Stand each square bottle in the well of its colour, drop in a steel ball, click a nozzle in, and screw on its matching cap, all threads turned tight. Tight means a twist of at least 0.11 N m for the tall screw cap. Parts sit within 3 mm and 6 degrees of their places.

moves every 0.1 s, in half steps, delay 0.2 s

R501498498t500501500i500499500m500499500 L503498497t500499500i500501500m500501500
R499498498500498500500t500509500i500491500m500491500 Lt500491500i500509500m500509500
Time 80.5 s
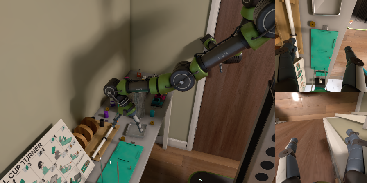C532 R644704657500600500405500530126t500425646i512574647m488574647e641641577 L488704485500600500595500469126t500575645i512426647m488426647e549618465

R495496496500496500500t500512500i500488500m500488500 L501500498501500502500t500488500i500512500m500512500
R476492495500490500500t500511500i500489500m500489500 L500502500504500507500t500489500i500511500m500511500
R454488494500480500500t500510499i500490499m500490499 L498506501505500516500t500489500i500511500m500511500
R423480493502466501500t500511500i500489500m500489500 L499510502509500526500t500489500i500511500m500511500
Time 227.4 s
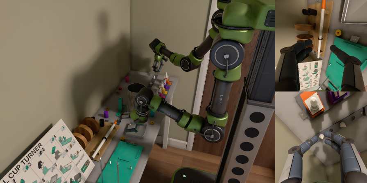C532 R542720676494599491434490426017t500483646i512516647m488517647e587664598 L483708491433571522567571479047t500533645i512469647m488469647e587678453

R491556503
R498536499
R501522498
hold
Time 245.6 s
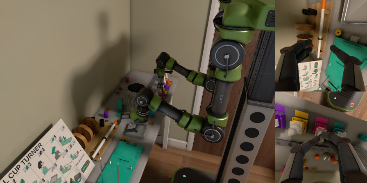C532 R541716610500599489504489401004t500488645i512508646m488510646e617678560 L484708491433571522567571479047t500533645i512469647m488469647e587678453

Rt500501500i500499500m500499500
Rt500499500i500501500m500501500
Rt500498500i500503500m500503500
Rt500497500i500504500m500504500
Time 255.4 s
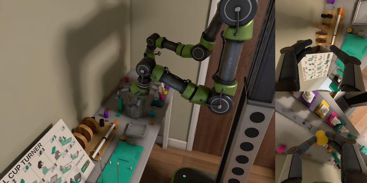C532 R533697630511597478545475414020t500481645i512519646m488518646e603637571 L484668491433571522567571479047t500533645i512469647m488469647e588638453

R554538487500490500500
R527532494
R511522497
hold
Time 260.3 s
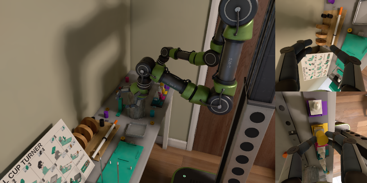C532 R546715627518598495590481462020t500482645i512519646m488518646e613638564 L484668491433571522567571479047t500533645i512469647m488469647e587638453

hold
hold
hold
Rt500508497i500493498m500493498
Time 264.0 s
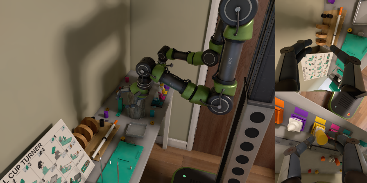C532 R547715627508598483531481407035t500474645i512525646m488525646e611638565 L484668491433571522567571479047t500533645i512469647m488469647e587638453

hold
hold
hold
R502500499t500503500i500497500m500496500
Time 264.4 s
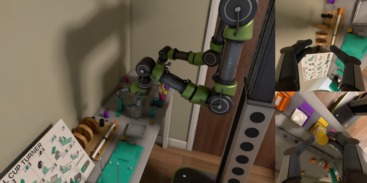C532 R546715628511598485547481414035t500474645i512525646m488525646e612638564 L484668491433571522567571479047t500533645i512469647m488469647e587638453

R502500499500502500500t500504500i500496500m500495500
hold
R502500499500502500500t500504500i500496500m500495500
R502500499500504500500t500504500i500496500m500495500
R502500499500506500500t500504500i500496500m500495500
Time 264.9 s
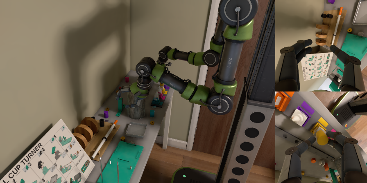C532 R546715628511598485546481413026t500478645i512521646m488520646e612638565 L484668491433571522567571479047t500533645i512469647m488469647e587638453

R502500499500522500500t500499500i500496500m500499500
R502500499500546500500t500503499i500498499m500497499
R504500499500580500500t500510497i500494498m500492497
R506500502500612500500t500516494i500490497m500488496
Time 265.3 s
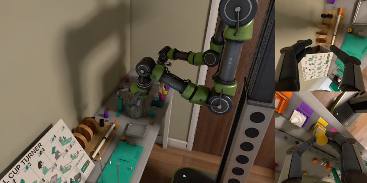C532 R547715627509598483535481408023t500479645i512519646m488518647e611638565 L484668491433571522567571479047t500533645i512469647m488469647e587638453

R506498502500632500500t500517493i500489496m500487495
R506498500500642500500t500516494i500488496m500486495
R507498498502644499500
R507498498501646498500
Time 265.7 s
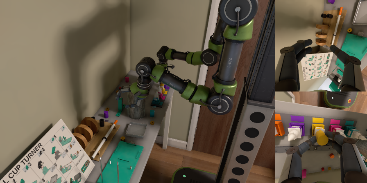C532 R547715627495598481468480407020t500481644i512518646m488518646e608638567 L484669491433571522567571479047t500533645i512469647m488469647e587638453

R505498497501646498500
R505498497500646500500
R506498495501646498500
R504498495498644499500
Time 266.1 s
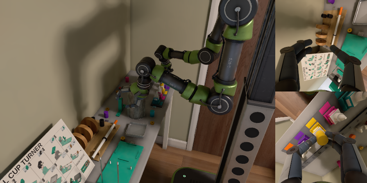C532 R547715627484598489413481454020t500481644i512518646m488518646e605637570 L484668491433571522567571479047t500533645i512469647m488469647e587638453

R502498494498644499500
R502500494498644499500
R502500494498646499500
R499498496498646499500
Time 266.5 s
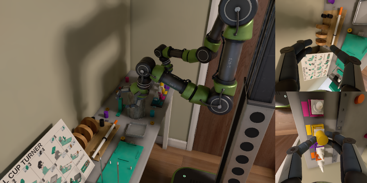C532 R547715627481598505409480536020t500481644i512518646m488518646e603636572 L484668491433571522567571479047t500533645i512469647m488469647e587638453

R499498496498646499500
R497498495498646499500
R497498495498646499500
R499498496498642501500
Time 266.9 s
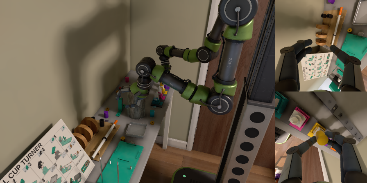C532 R547715627493598518477481595020t500481644i512518646m488518646e605637572 L484668491433571522567571479047t500533645i512469647m488469647e587638453

R499498498499622502500
R499498498499598502500
R499500498499580502500
R498500499500574500500
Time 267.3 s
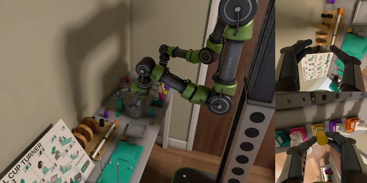C532 R547715626506598518542481589020t500482644i512518646m488518646e607637570 L484668491433571522567571479047t500533645i512469647m488469647e587638453

R500500500500572500500
R500498500500570500500
R500498500499570502500
R499498502501568502500
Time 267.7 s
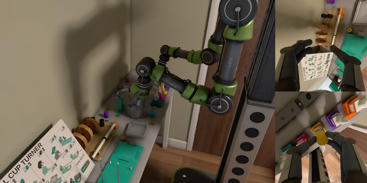C532 R546716626514598513579481558020t500481644i512518646m488518646e610638568 L484668491433571522567571479047t500533645i512469647m488469647e587638453

R499498502502556501500
R500498500502542501500
R502498499500500500500
hold
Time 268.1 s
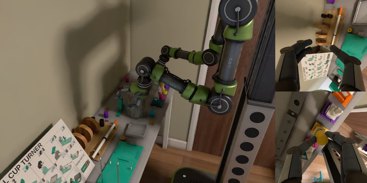C532 R546716627517598508594482529020t500481644i512518646m488518647e611638566 L484668491433571522567571479047t500533645i512469647m488469647e587638453

hold
hold
hold
Rt500513495
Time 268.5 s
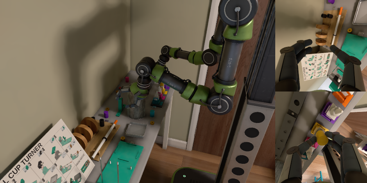C532 R546715626516598508592482534020t500481644i512518646m488518647e611638566 L484668491433571522567571479047t500533645i512469647m488469647e587638453

Rt500507498i500494498m500493498 L505500497500502500500
Rt500499500i500501500m500501500 L510502495496508499500
Rt500499500i500502500m500502500 L526508485491520495500
Rt500498500i500503500m500503500 L545516476486536492500
R501494498t500497500i500504500m500503500 L567526464479556487500
R501486498t500495500i500505500m500506500 L585534453471570485500
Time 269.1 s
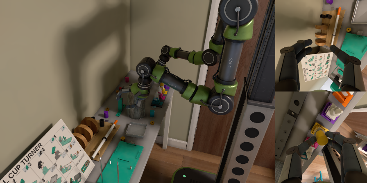C532 R546715626516598508592482534023t500480645i512519646m488520647e611638566 L485669491434572523567570474047t500533645i512469647m488469647e588638453

R501468498t500495500 L596540446466580481500
R500452500500496500500 L600544445462586480500
R486440510501480498500m500501499 L598544446459588477500
R468436522499460496500 L594544445455588476500
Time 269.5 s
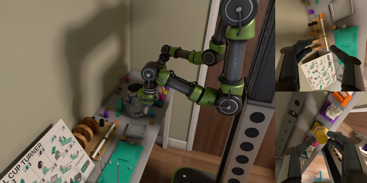C532 R546714626516598508592482534033t500475645i512524646m488525647e611638566 L498675484451581533556558441047t500533645i512469647m488469647e596638450

R445440536500436494500t500500501 L590544446451586477500
R430446546500416492500 L585546448450584479500
R422450551503404490500 L580544451451578481500
R419454553503400490500 L570542454457570483500
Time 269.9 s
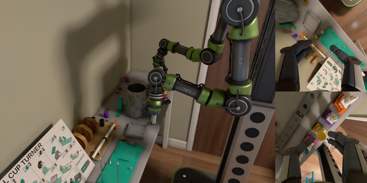C532 R540702630516598513580479556035t500473645i512525646m488525646e604636573 L517684473482595527517530406047t500533645i512469647m488469647e605636447

R419454553505398491500 L558534461464558487500
R419456553506398494500 L545526468473544492500
R417456552508398494500 L529516480482528497500
R419456553512398495500 L516510488490516499500
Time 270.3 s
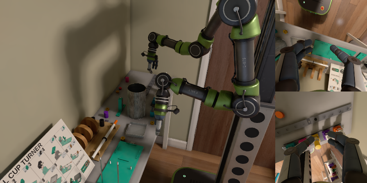C532 R528696639512597522541475588035t500473646i512525646m488525646e592632583 L527690466498600508483508402047t500533645i512469647m488469647e610634442

R420456551514398496500 L508504494
R422454550515398498500
R427450549515398500500
R432444546515396500500 L502500499500500500500
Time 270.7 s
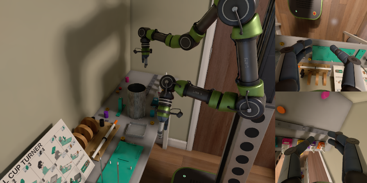C532 R512688650496594533476467592035t500473646i512525646m488526646e575621594 L531692464500600500470500405047t500533645i512469647m488469647e612633439

R437436542511396499500
R440428538507396496500
R446420534505396491500
R448412532503396489500
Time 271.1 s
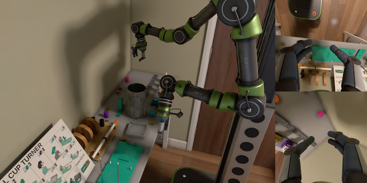C532 R501680657478592532434462564035t500473646i512525646m488526646e569616597 L531692464500600500470500405047t500533645i512469647m488469647e612633439

R452404527502398488500 L501498498
R455398526502398488500
R458400523503404490500
R463406520505410491500
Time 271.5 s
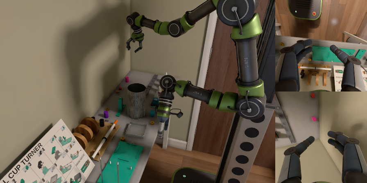C532 R491666663468593517407465514035t500473646i512525646m488526646e561606603 L531692464500600500470500405047t500533645i512469647m488469647e612633439

R471424514504426493500
R478440510504444495500
R488462505503464497500
R493476502502480499500
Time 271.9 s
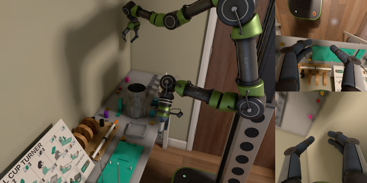C532 R484650667468595502412471464035t500473646i512525646m488526646e555597607 L531692464500600500470500405047t500533645i512469647m488469647e612633439

hold
R501494498500496500500
R502498499
hold
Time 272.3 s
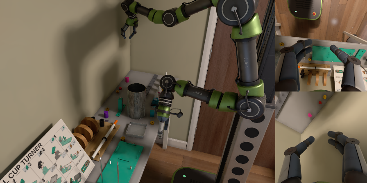C532 R482645668470595497418473449035t500473646i512525646m488526646e554594608 L531692464500600500470500405047t500533645i512469647m488469647e612633439

hold
hold
R503500497 L502502499
R503504497e498506499 L502508499e498508501
R503514497e498514499 L502516499e498518501
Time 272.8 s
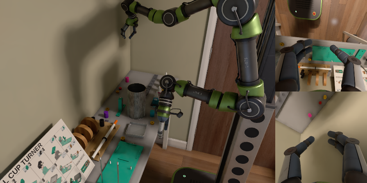C532 R482645668470595497419473449035t500473646i512525646m488526646e554594608 L531692464500600500470500405047t500533645i512469647m488469647e612633439

R501524496e498524501 L501526498e498528501
R501534498e498534501 L501534498e498538501
R501542498e498542501 L501544498e498548501
R502552499e498550499 L501552498e498554501
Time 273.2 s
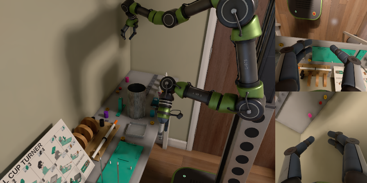C532 R482648668470595497419473449035t500473646i512525646m488526646e554596608 L531695464500600500470500405047t500533645i512469647m488469647e612635439

R502560499e500554500 L501562498e498556501
R503564497e500554500 L502566499e498556501
R503560497e500552500 L502562499e498554501
R503554497e498550499 L502556499e498554501
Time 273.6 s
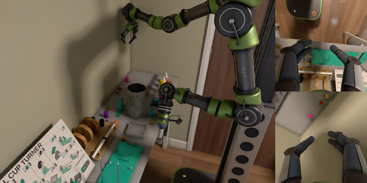C532 R482657668470595497419473449035t500473646i512525646m488526646e554604608 L531703464500600500470500405047t500533645i512469647m488469647e612643439

R502550499e498550499 L501552498e498554501
R502550499e498550501 L501552498e498554501
R501552498e498550501 L501554498e498554501
R501550498e498550499 L501552498e498554501
